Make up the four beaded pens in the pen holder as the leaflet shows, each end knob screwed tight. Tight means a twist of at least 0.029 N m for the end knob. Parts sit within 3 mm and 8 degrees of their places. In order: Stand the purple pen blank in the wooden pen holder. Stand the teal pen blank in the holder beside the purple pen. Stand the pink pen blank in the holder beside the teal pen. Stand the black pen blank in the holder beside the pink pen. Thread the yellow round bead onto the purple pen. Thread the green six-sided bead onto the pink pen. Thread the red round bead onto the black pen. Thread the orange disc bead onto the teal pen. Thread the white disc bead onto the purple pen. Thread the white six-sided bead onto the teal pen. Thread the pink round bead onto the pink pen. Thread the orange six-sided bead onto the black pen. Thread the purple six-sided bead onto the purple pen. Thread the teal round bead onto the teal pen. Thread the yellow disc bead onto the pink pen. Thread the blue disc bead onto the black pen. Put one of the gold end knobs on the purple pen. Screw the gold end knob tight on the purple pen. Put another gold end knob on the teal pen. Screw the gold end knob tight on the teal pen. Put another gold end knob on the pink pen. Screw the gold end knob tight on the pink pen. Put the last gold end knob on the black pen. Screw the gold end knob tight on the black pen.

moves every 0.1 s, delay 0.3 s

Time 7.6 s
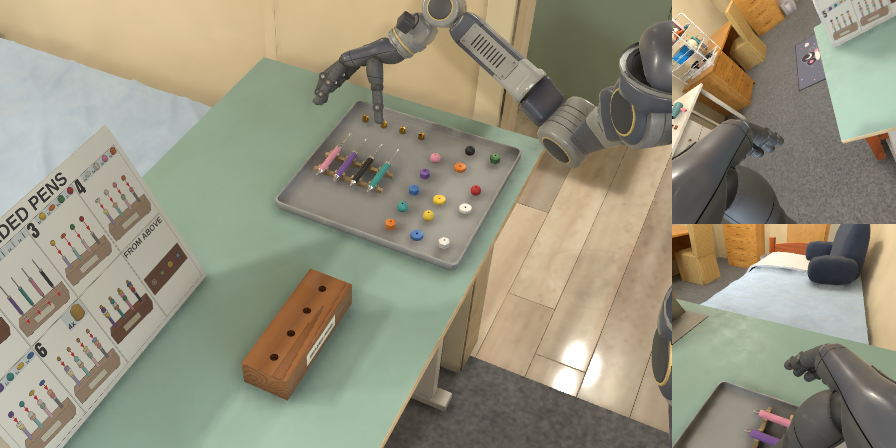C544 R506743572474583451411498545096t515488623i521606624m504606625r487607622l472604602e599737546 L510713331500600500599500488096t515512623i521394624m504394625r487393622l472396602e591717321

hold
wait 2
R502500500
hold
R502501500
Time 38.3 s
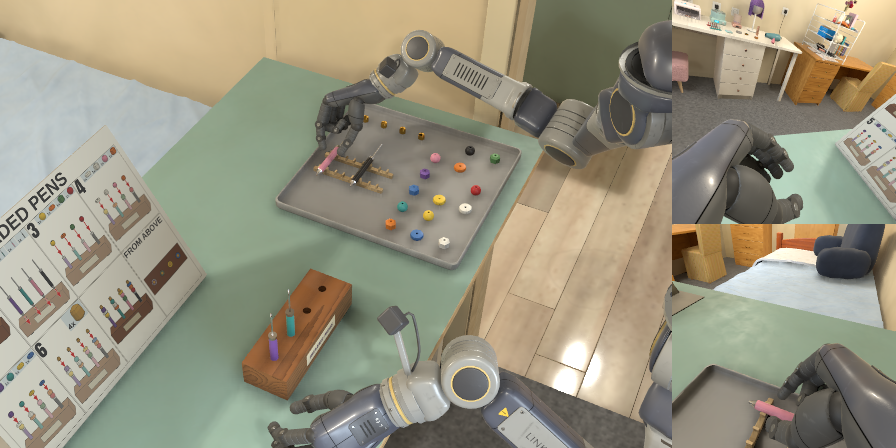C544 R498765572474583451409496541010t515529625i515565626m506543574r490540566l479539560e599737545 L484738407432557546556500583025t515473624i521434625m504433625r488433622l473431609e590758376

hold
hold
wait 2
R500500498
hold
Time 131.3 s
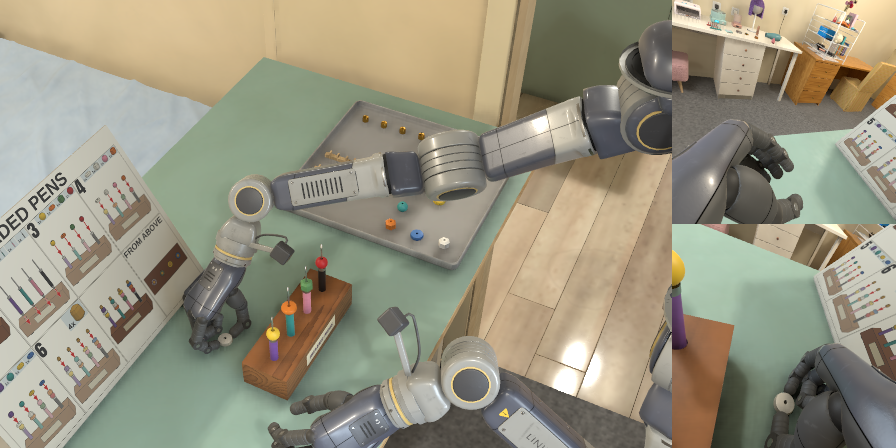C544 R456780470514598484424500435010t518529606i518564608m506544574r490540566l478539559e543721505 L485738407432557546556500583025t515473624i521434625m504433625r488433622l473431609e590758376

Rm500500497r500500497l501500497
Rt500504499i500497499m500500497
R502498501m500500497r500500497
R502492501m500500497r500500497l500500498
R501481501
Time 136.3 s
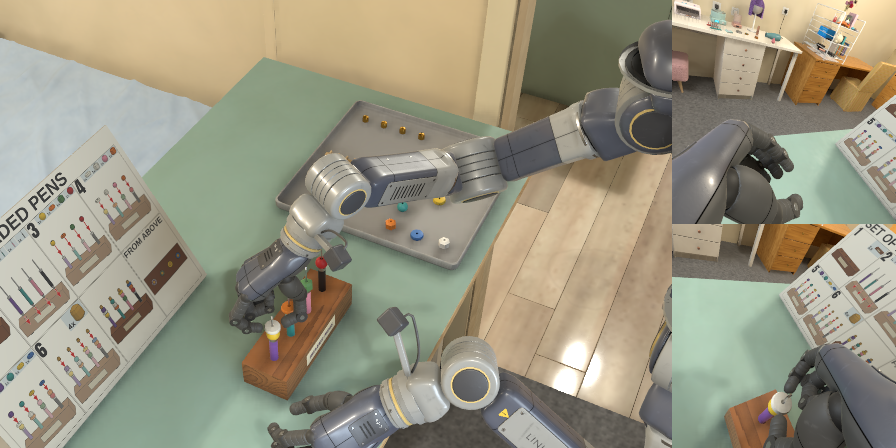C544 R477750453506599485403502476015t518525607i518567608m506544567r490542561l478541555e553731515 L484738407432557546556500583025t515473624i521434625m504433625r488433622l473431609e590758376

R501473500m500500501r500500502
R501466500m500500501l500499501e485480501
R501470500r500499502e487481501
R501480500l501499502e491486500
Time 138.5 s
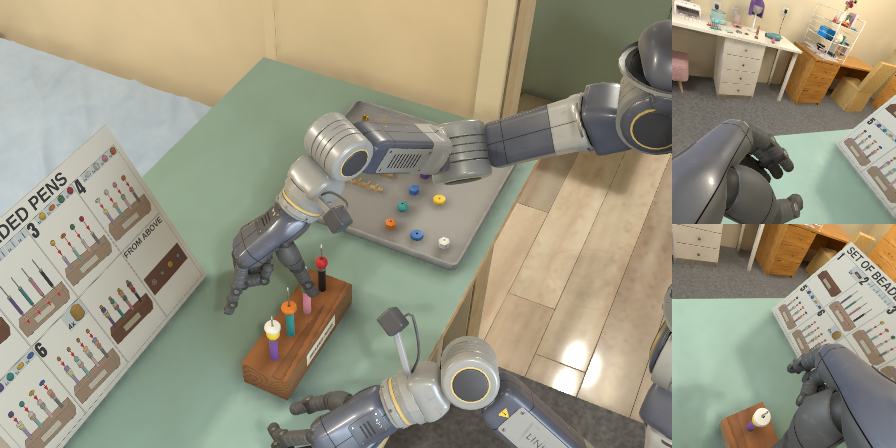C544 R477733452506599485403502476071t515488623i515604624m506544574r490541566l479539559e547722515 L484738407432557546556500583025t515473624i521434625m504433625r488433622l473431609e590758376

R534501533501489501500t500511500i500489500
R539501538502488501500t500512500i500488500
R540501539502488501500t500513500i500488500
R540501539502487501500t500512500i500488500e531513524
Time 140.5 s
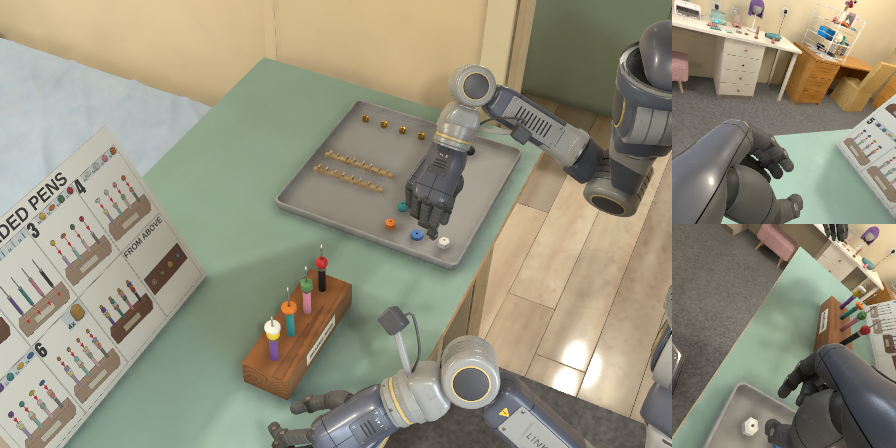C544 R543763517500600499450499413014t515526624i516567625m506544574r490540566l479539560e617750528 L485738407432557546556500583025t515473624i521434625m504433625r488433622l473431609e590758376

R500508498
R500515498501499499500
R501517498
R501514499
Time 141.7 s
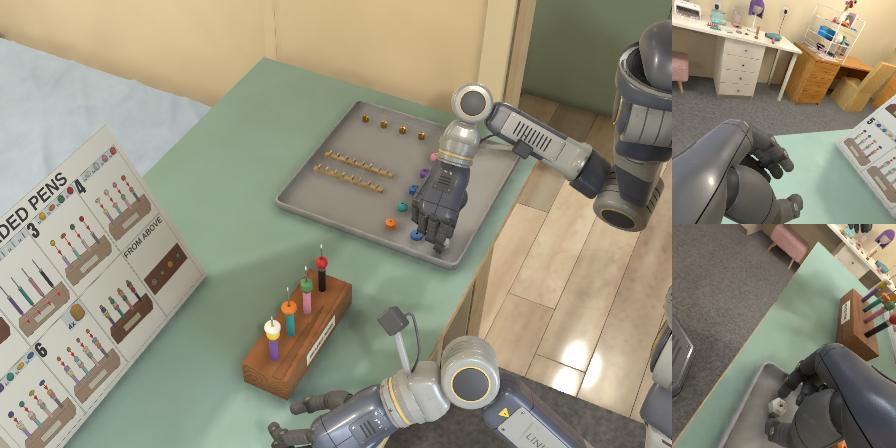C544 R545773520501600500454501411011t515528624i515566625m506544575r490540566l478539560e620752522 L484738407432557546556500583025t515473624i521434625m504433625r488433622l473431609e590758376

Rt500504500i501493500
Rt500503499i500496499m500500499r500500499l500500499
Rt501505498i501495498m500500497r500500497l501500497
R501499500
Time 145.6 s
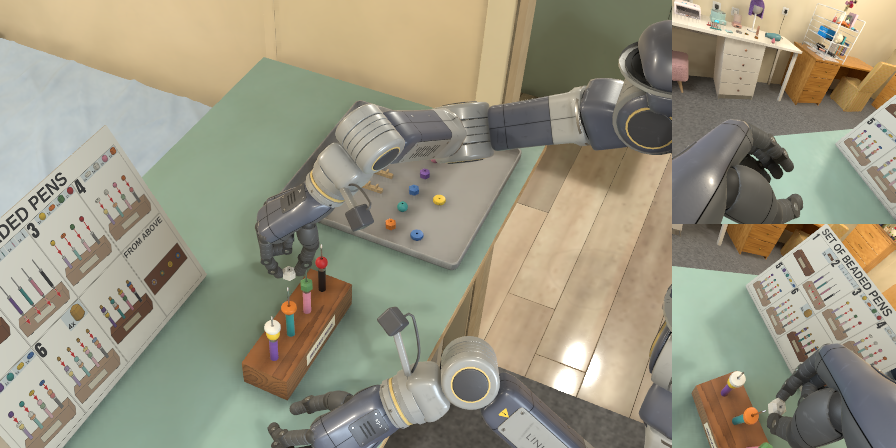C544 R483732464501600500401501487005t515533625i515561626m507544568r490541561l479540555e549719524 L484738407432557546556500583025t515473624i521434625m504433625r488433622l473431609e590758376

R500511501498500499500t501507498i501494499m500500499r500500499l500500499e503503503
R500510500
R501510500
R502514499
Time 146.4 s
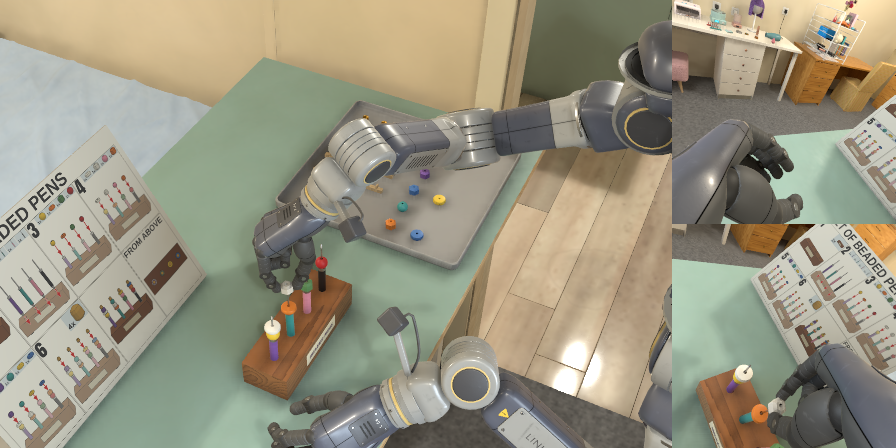C544 R482740465503600497401503487004t515533624i516561626m507544567r490541560l478540554e552724524 L484738407432557546556500583025t515473624i521434625m504433625r488433622l473431609e590758376

hold
hold
hold
Rt500503499i500496499
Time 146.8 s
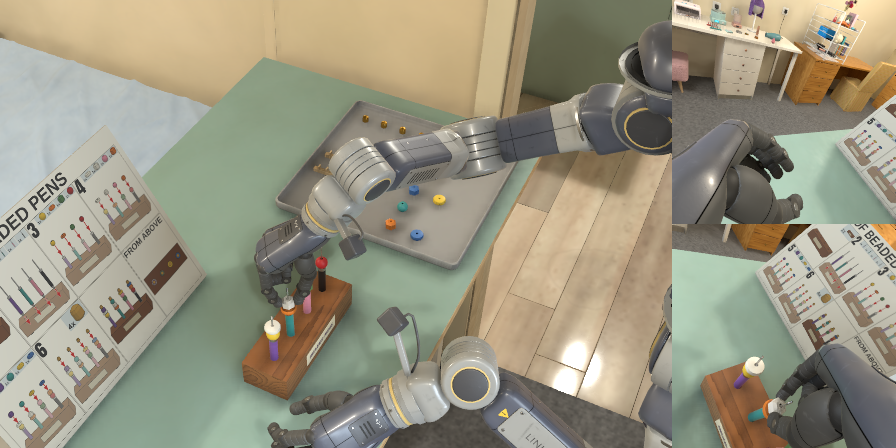C544 R482747464503600497401503487004t515533624i516561626m507544567r490541560l478540554e554727524 L484738407432557546556500583025t515473624i521434625m504433625r488433622l473431609e590758376

Rt500499500i500499500
Rt500499500i500502500
Rt500498500i500503500
Rt500497500i499504500
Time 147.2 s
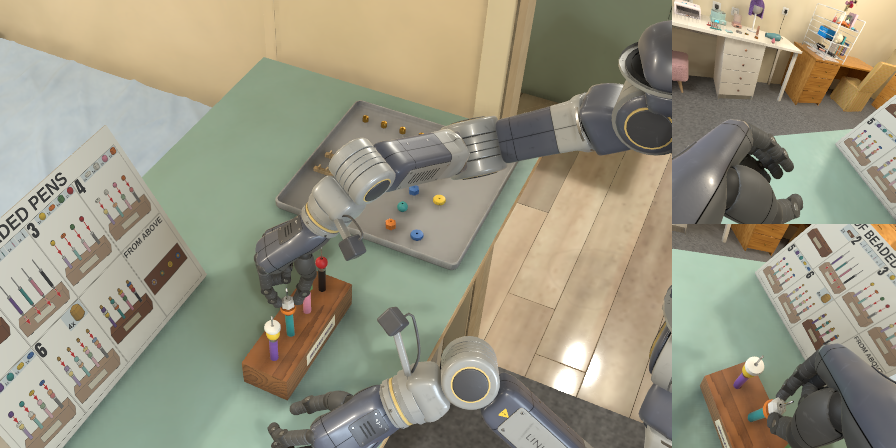C544 R482747464503600497401503487004t515533624i515561626m507544567r490541560l478540554e554727524 L484738407432557546556500583025t515473624i521434625m504433625r488433622l473431609e590758376

Rt500493500i499507500m500500502r500500502l500500501
Rt500495500i499505499m500499503l500500502
Rt500497500i500502499m500499505
Rr500500502l500500502
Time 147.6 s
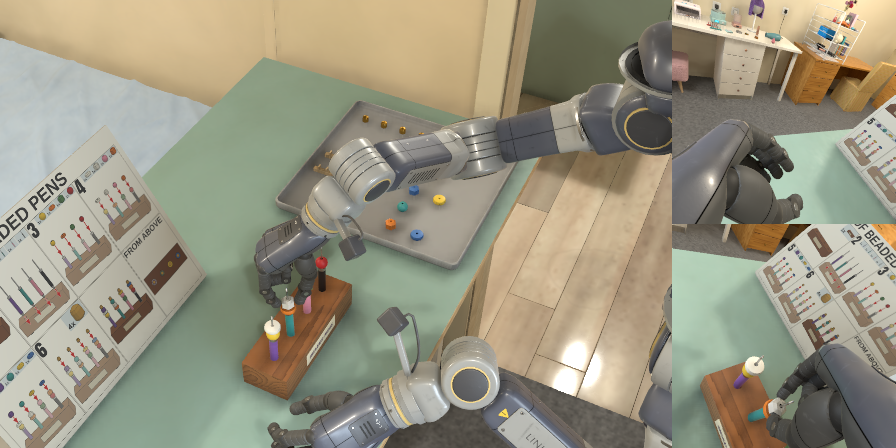C544 R482747464503600497401503487009t515530625i515565626m507544567r490541560l478540554e554727524 L484738407432557546556500583025t515473624i521434625m504433625r488433622l473431609e590758376

Rr500500502
R502495500m499500502r500500502l500500502
R502484500r500500502
R503472502m500501502r500500502
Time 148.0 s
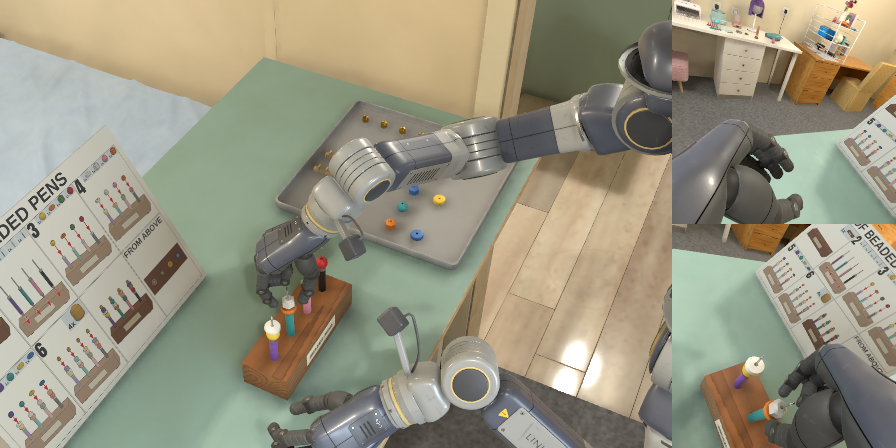C544 R482747464503600497401503487015t515526625i515568625m507543572r490541562l478540556e554727524 L484738407432557546556500583025t515473624i521434625m504433625r488433622l473431609e590758376

R505462507m500501501r500500502l501500501e489478506
R512466519
R521482535501501500500r500499501
R527495544501502500500l500499501
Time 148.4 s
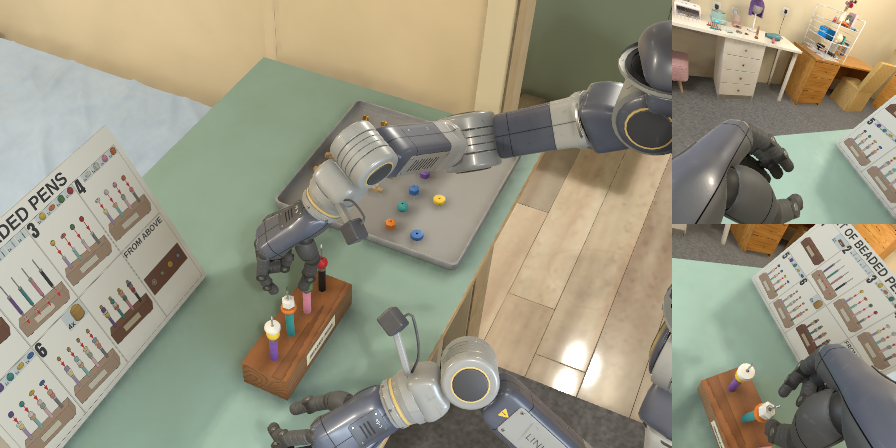C544 R482740465503600497401503487015t515526625i515568625m506543573r490541564l478540558e552724524 L484738407432557546556500583025t515473624i521434625m504433625r488433622l473431609e590758376

R528500547500502500500
R528502547500502500500e533512526
R527502546501502500500l501500500e534510524
R527503546501502500500e535511519
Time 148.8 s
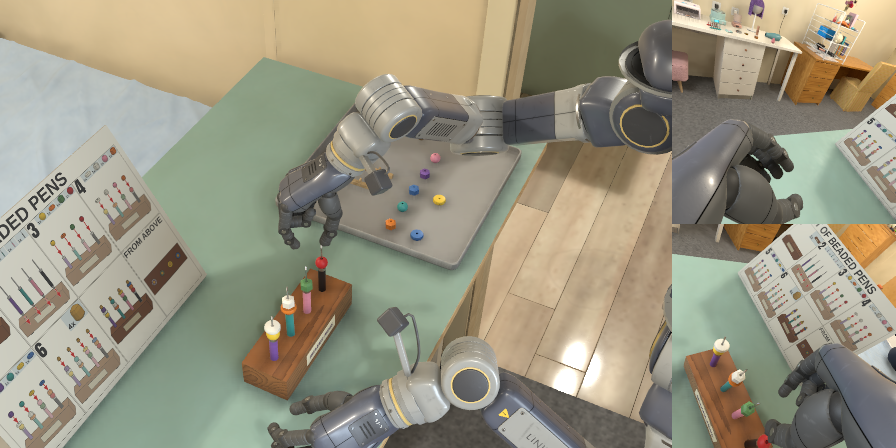C544 R491730480502600498401502489015t515526625i515568625m506544574r490540566l478539559e557723532 L484738407432557546556500583025t515473624i521434625m504433625r488433622l473431609e590758376

R527506545500502500500e538514515
R527510545500502500500
R527514544501502500500
R526518543
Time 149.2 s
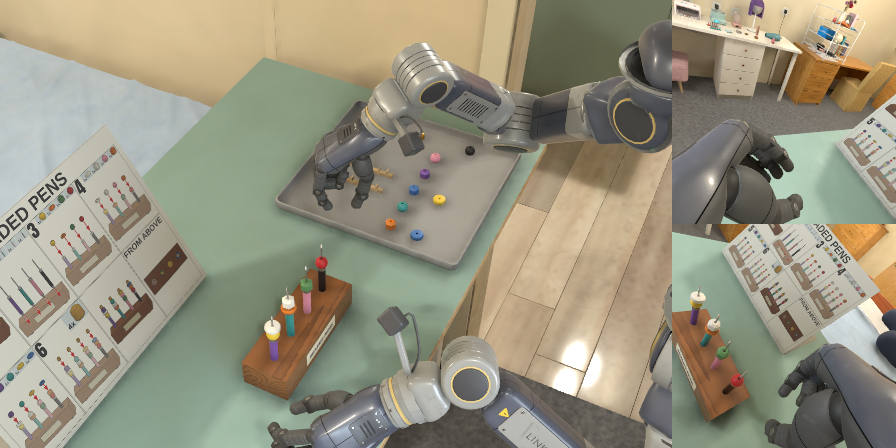C544 R503731501501600498400501492015t515526625i515568625m506544574r490540566l479539559e573729542 L484738407432557546556500583025t515473624i521434625m504433625r488433622l473431609e590758376

R525521542501502500500
R525521541e540515492
R525522541501502499500e537512490
R525522542501502500500e532512487
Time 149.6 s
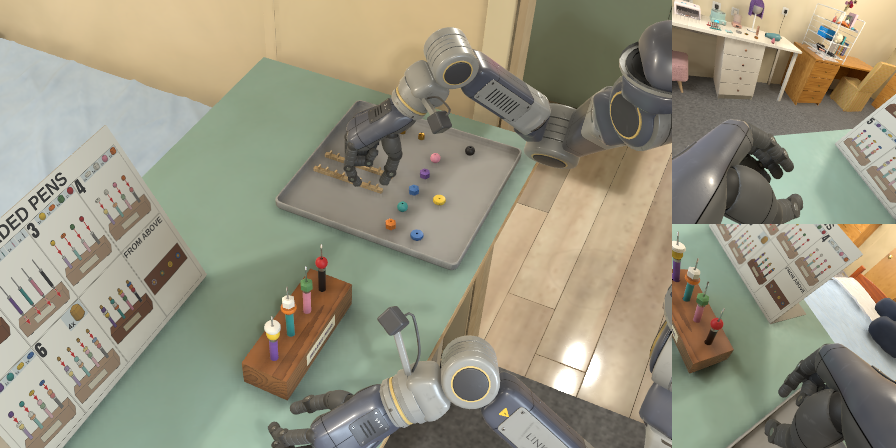C544 R515738520501600498400501495015t515526625i515568625m506544574r490540566l479539559e592737543 L485738407432557546556500583025t515473624i521434625m504433625r488433622l473431609e590758376

R525522542501502500500e528511485
R525521542501502500500e524509486
R525522542501502500500e520506487
R526522541500502500500e516506488
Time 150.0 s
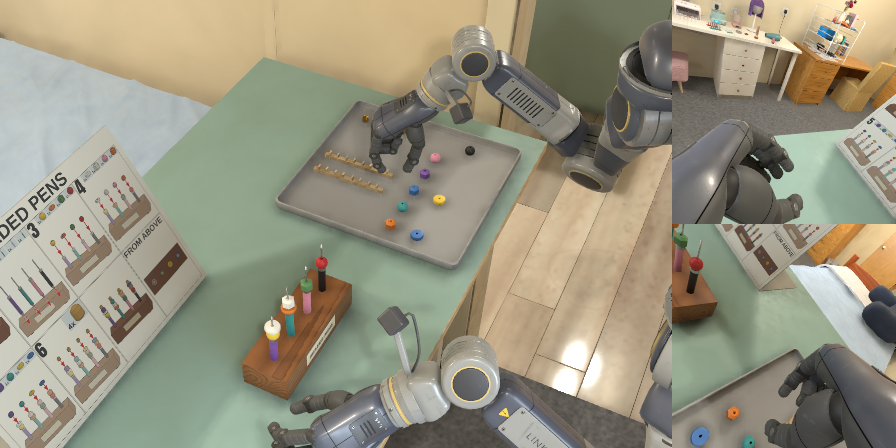C544 R525747538500600499400500498015t515526625i515568625m506544574r490540566l479539559e609744538 L485738407432557546556500583025t515473624i521434625m504433625r488433622l473431609e590758376

R525521541501502500500e506508485
R525521541501502500500e497509485
R525521540501502500500e494507489
R521519535501502500500e495503495
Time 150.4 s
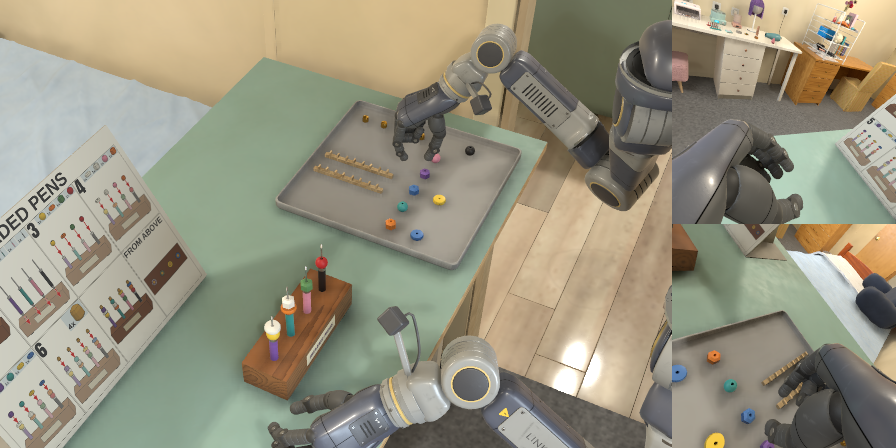C544 R536756557500600499400500501015t515526625i515568625m506544574r490540566l479539559e618748531 L485738407432557546556500583025t515473624i521434625m504433625r488433622l473431609e590758376

R516514526
R510508515
R505503506
hold
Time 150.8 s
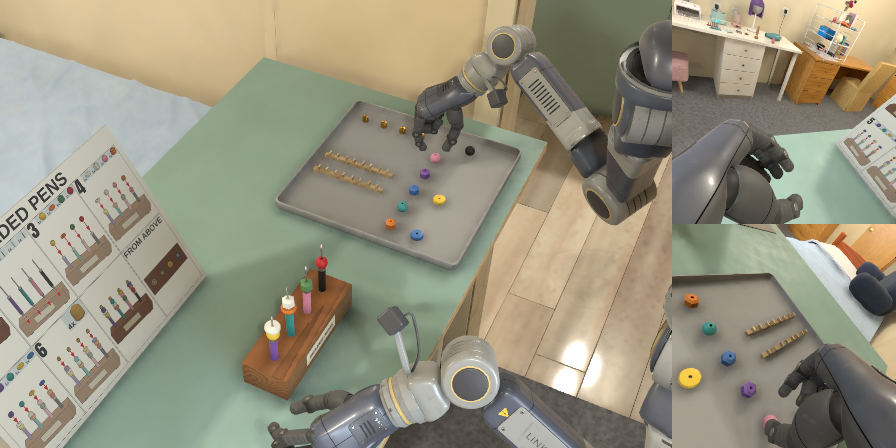C544 R546765573500600500400500504015t515526625i515568625m506544574r490540566l479539559e616751525 L484738407432557546556500583025t515473624i521434625m504433625r488433622l473431609e590758376

hold
hold
hold
hold
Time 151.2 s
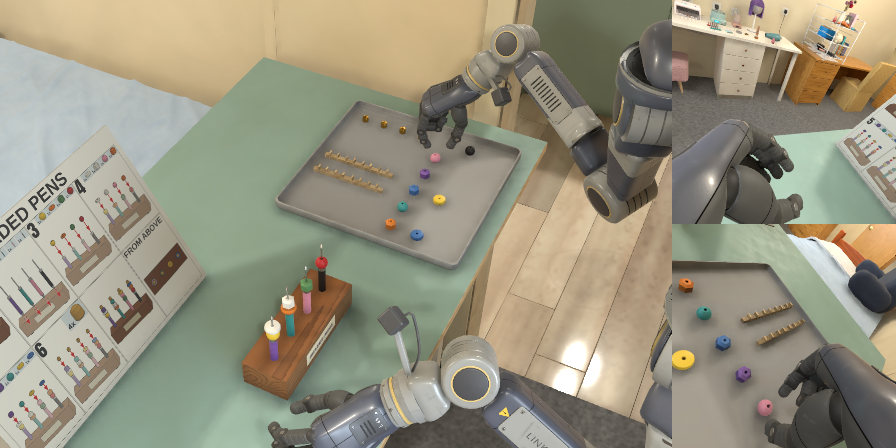C544 R548766576500600500400500504015t515526625i515568625m506544574r490540566l479539559e617751526 L485738407432557546556500583025t515473624i521434625m504433625r488433622l473431609e590758376

R500500498
hold
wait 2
R499508498500501500500
R497515498
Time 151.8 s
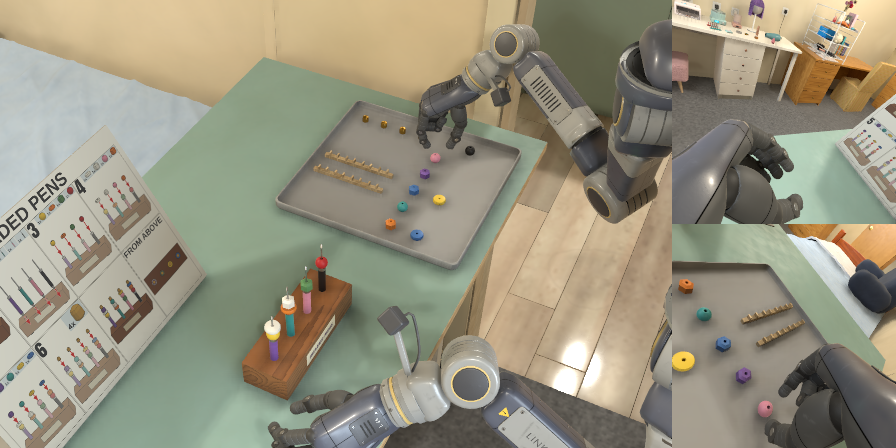C544 R547766576500600500400500504015t515526625i515568625m506544574r490540566l479539559e617751526 L485738407432557546556500583025t515473624i521434625m504433625r488433622l473431609e590758376

R498517498
R500514499
R501509499e496503495
hold
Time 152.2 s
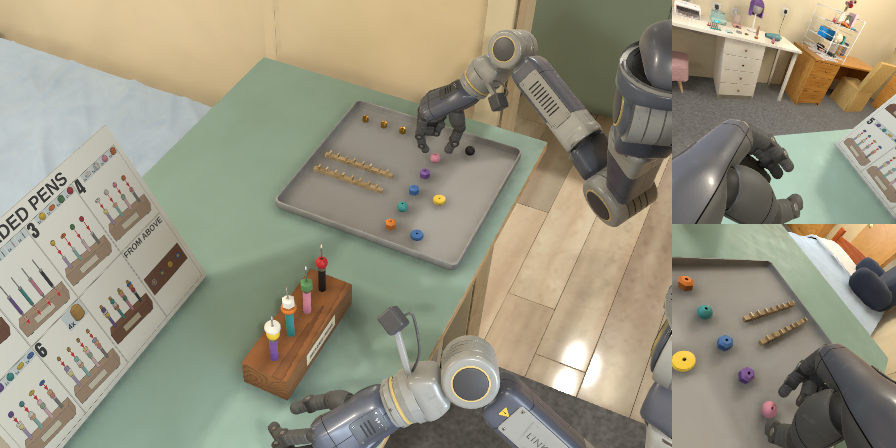C544 R546769576500600500400500505015t515526625i515568625m506544574r490540566l479539559e616752524 L485738407432557546556500583025t515473624i521434625m504433625r488433622l473431609e590758376

hold
Rt500505500i500496500
Rt500506500i500495500
Ri500495500
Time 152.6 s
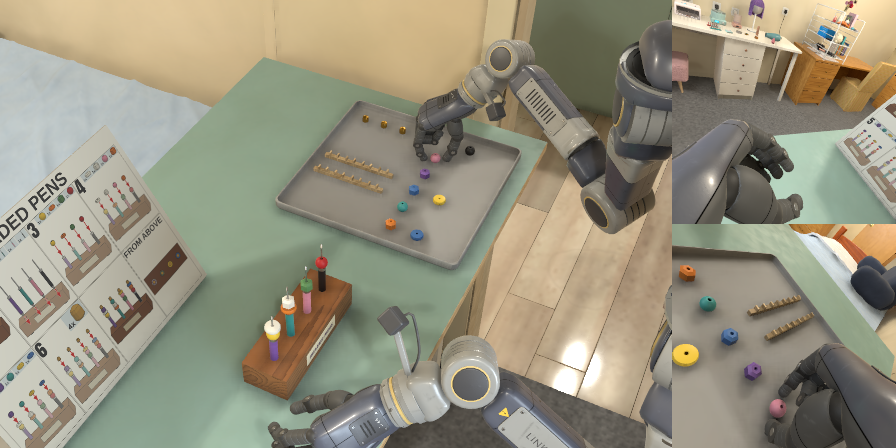C544 R546773575500600500400500505015t515526625i515568625m506544574r490540566l479539559e615753522 L485738407432557546556500583025t515473624i521434625m504433625r488433622l473431609e590758376

Rt500505500i500494500
Rt500505500i500494500
Rt500503500i500496500
Rt501504498i501495498m500500499r500500499
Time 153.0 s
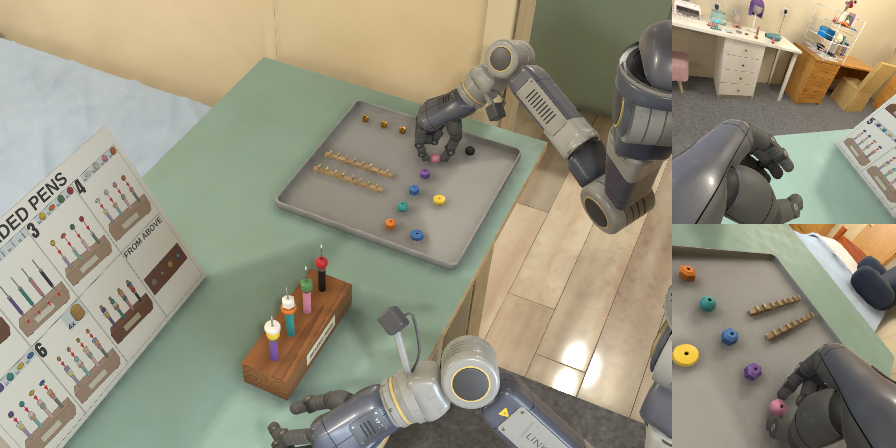C544 R546773575500600500400500505008t515531625i515564626m506544574r490540566l479539559e615753522 L485738407432557546556500583025t515473624i521434625m504433625r488433622l473431609e590758376

Rt501505498i501495498m500500497r500500497l500500498
R501499500t500508498i501492498
R500490499t500509498m500500497r500500497l500500497
R499480496t500508498m500500497r500500497
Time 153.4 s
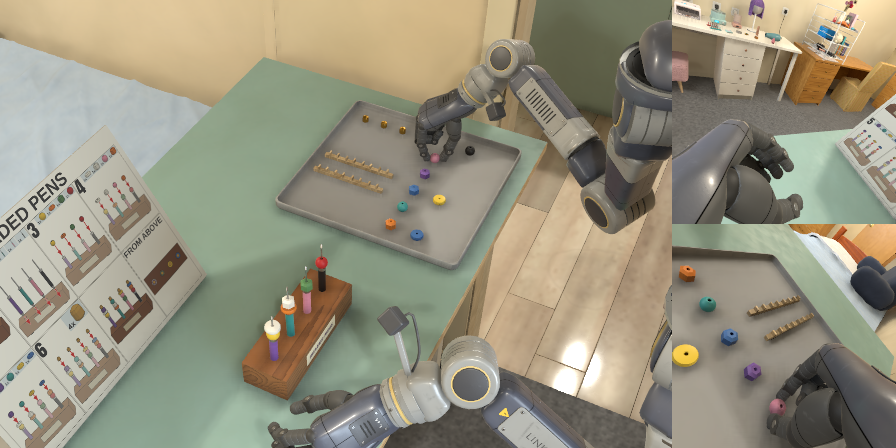C544 R546773575500600500400500505006t515532625i515562626m506544574r490540566l479539559e615753522 L485738407432557546556500583025t515473624i521434625m504433625r488433622l473431609e590758376

R493475485
R486474473500499500500t501507498m500500497r500501498l500501498
R480476462500498500500
R477478457500498500500
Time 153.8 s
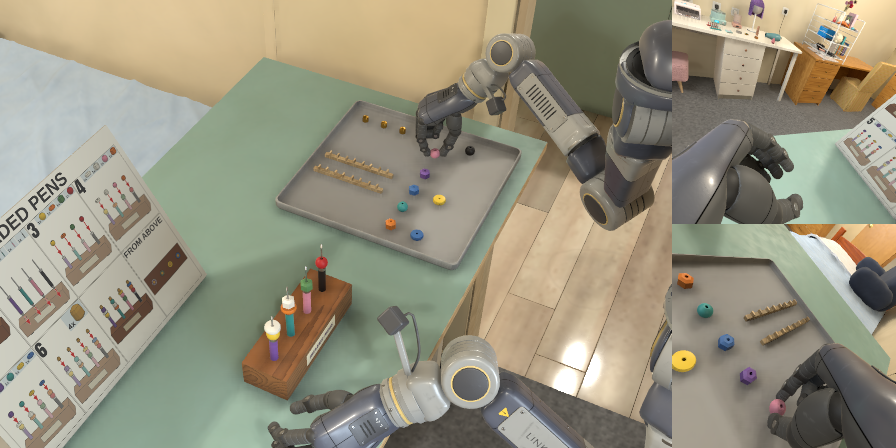C544 R546769575500600500400500505005t514533625i515561626m506544570r490540562l479539556e615752524 L484738407432557546556500583025t515473624i521434625m504433625r488433622l473431609e590758376

R476479455499497500500
R476479455e489496509
R476479456500498500500e487494512
R477479456500498501500e483492514
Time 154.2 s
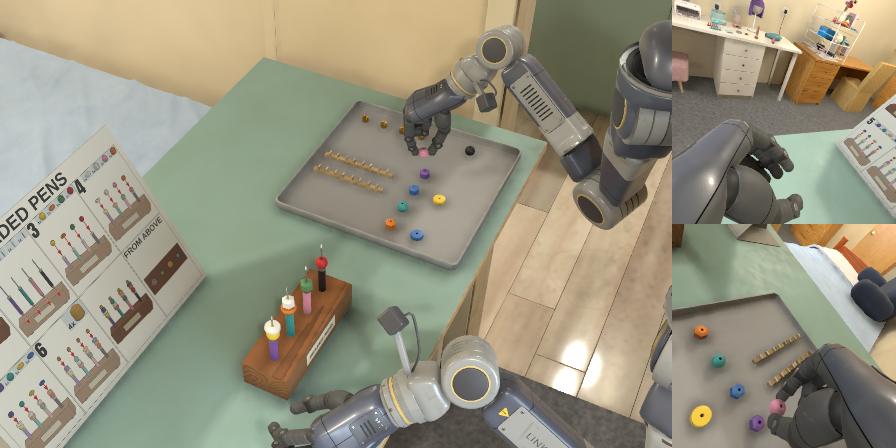C544 R539759563500600501400500503005t514533625i515561626m506544568r490540560l478540555e612752524 L485738407432557546556500583025t515473624i521434625m504433625r488433622l473431609e590758376

R476478456500497501500
R476478455
R476479455499498500500
R476479456499498500500
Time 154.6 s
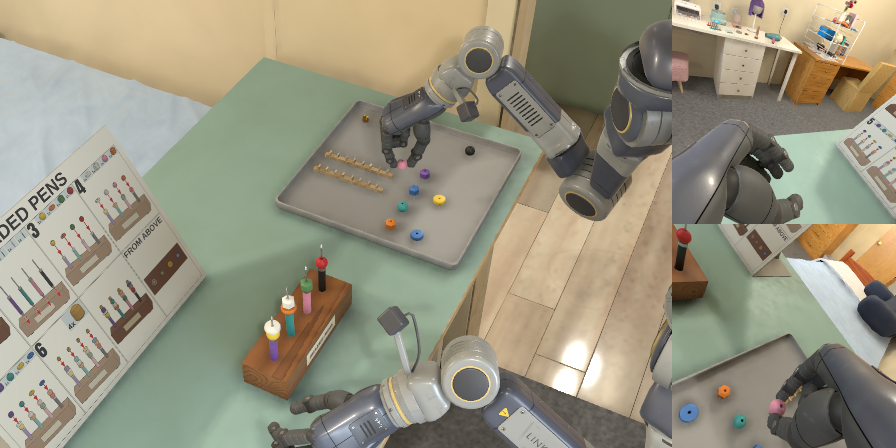C544 R526748541500600500400500499005t515533625i515561626m506544568r490541560l478540554e606750528 L484738407432557546556500583025t515473624i521434625m504433625r488433622l473431609e590758376

R477480456500497500500
R476481455
R475485454499498501500e459479502
R475489453499497501500
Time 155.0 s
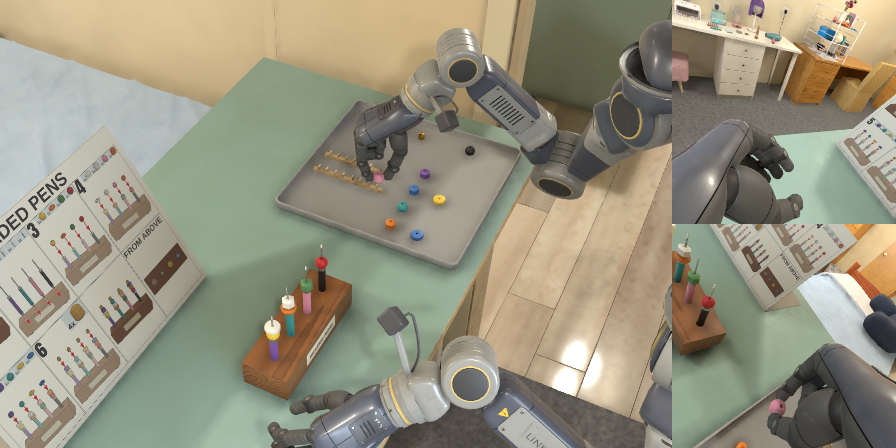C544 R517740524500600500400500496005t515533625i515561626m506544568r490541560l478540554e592744535 L484738407432557546556500583025t515473624i521434625m504433625r488433622l473431609e590758376

R475494452
R475498452500498500500
R475500452500498500500
R476501455500498501500t502507499r500501499
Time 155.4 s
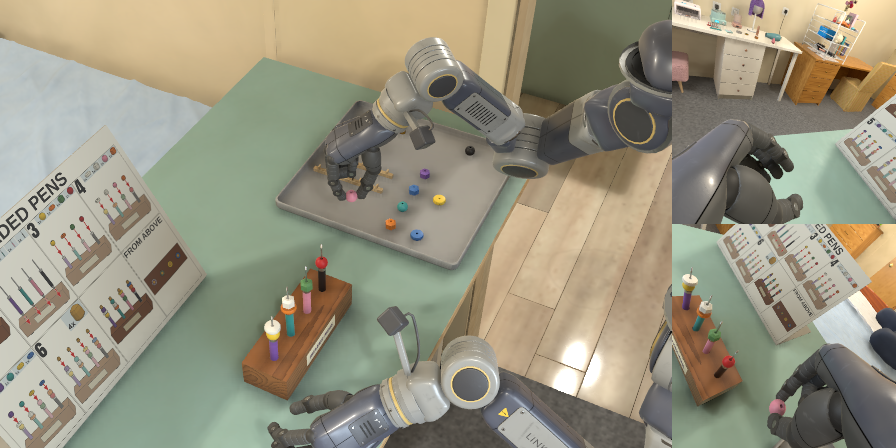C544 R504732502500600500400500492005t515533625i515561626m506544568r490541560l478540554e575736536 L484738407432557546556500583025t515473624i521434625m504433625r488433622l473431609e590758376

R481502464500498501500e478488485
R488502476e485491491
R495501488
hold
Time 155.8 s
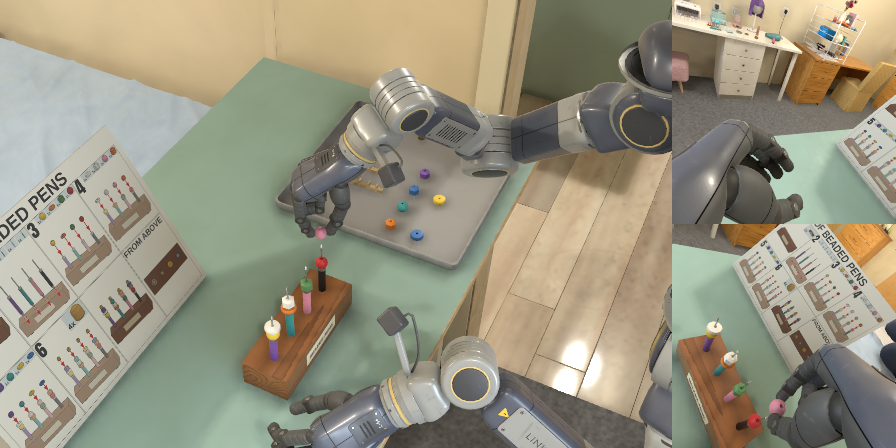C544 R492731482501600500401501489005t515533625i515561626m506544568r490541560l478540554e560730528 L484738407432557546556500583025t515473624i521434625m504433625r488433622l473431609e590758376

hold
hold
hold
hold
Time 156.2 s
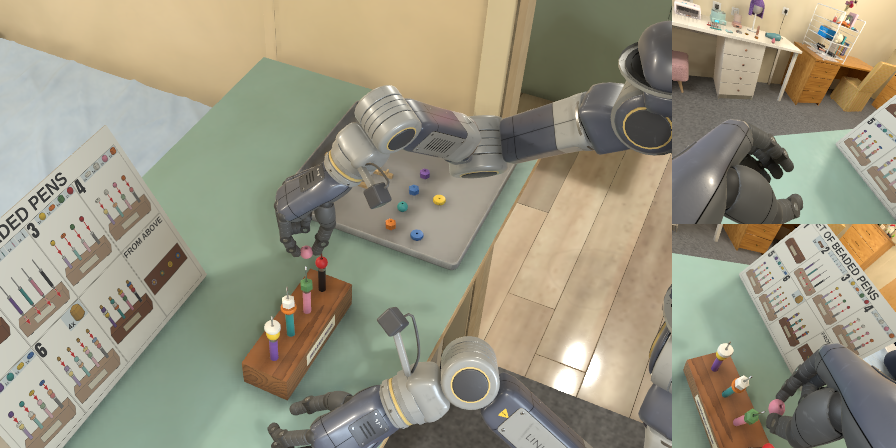C544 R489731475500600500401500488005t516532625i515561626m506544568r490541560l478540554e556728525 L484738407432557546556500583025t515473624i521434625m504433625r488433622l473431609e590758376

hold
R501500501
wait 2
R501501500
hold
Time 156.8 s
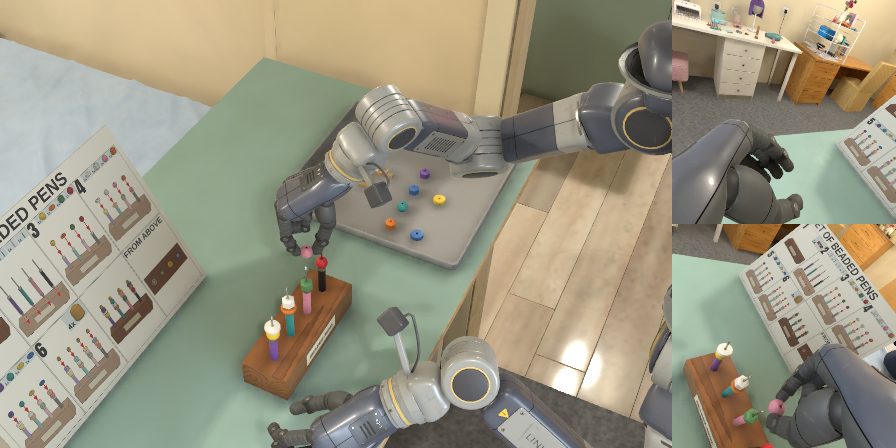C544 R489731475500600500401500488005t516532625i515561626m506544568r490541560l478540554e556728525 L484738407432557546556500583025t515473624i521434625m504433625r488433622l473431609e590758376

R501504500
R500510499
R499513499
R500512500
R501510500
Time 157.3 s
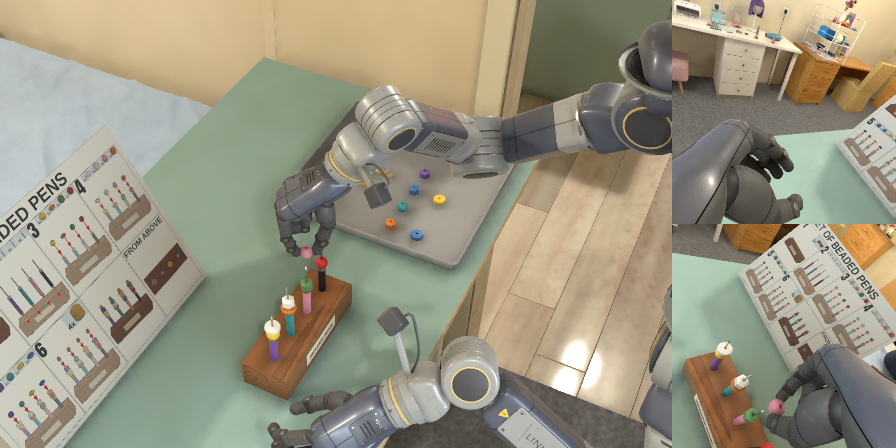C544 R488732475500600500401500488005t516532625i515561626m506544568r490541560l478540554e556728525 L484738407432557546556500583025t515473624i521434625m504433625r488433622l473431609e590758376

R501509500
R501510500
R501513500
R501516499
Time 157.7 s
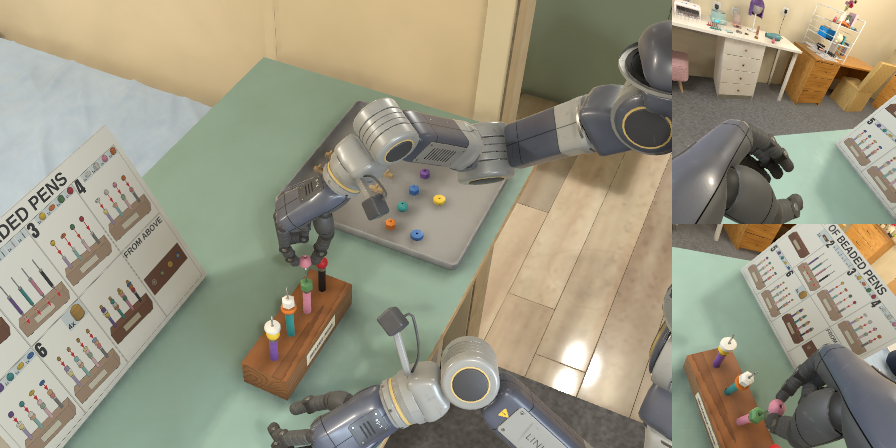C544 R488737475500600500401500488005t516532625i515561626m506544568r490541560l478540554e558731525 L484738407432557546556500583025t515473624i521434625m504433625r488433622l473431609e590758376

R501516499
R501512500
Rt500508498
hold
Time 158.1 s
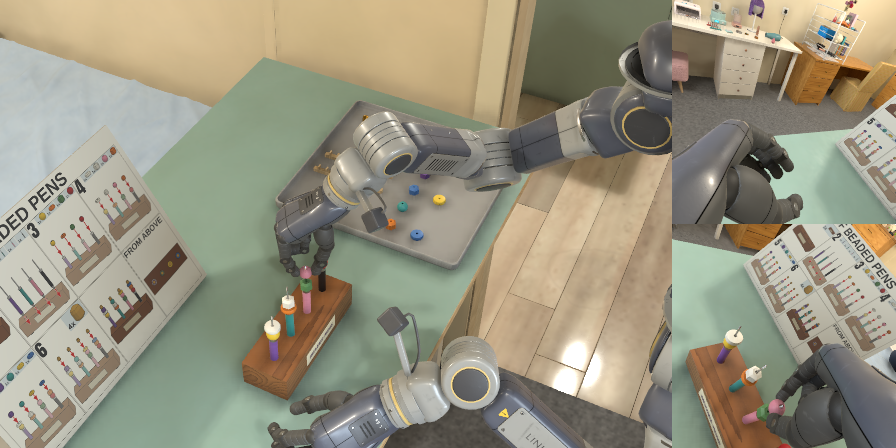C544 R488743475500600500401500488005t516532625i515561626m506544568r490541560l478540554e561734524 L484738407432557546556500583025t515473624i521434625m504433625r488433622l473431609e590758376

hold
Rt500506498i501495498
Rt500502500i500498500
Rt500499500i500501500
